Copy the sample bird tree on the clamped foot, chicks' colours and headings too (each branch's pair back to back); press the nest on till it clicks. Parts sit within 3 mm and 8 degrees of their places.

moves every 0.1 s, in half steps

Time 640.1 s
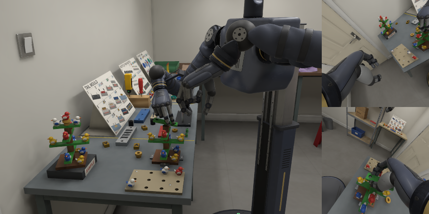C518 R504597512527595488488491401018t515528625i523559625m506563625r490543556l478542551e523590605 L519558428500600500598500481028t515475624i523432626m506431626r490460566l479461559e615522391

R496498502490496478500
R496498502491496480500
R497498503493498481500
R496498502494498482500
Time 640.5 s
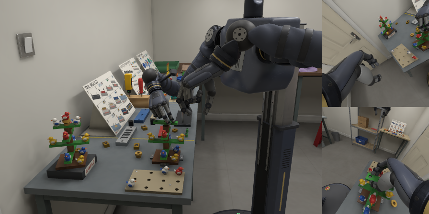C518 R504597512542589482488486402018t515528625i523559625m506563625r490543556l478542551e524590605 L519558428500600500598500481028t515475624i523432626m506431626r490460566l479461559e615522391

R497500503494496485500
R497500503495498488500
R499500502496500492500
hold
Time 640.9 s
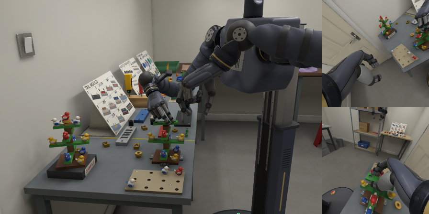C518 R504597513549585480489484402018t515528625i523559625m506563625r490543556l478542551e524590604 L519558428500600500598500481028t515475624i523432626m506431626r490460566l479461559e615522391

Rt497515495i500499499
hold
hold
R501500498500500503500
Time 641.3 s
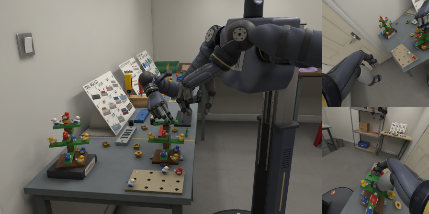C518 R504596512549585480489484402018t515528624i523559624m506563625r490543556l478542551e524590604 L519558428500600500598500481028t515475624i523432626m506431626r490460566l479461559e615522391

R503502500504502508500
R504504501505502509500
R503506500505502509500
R503506500
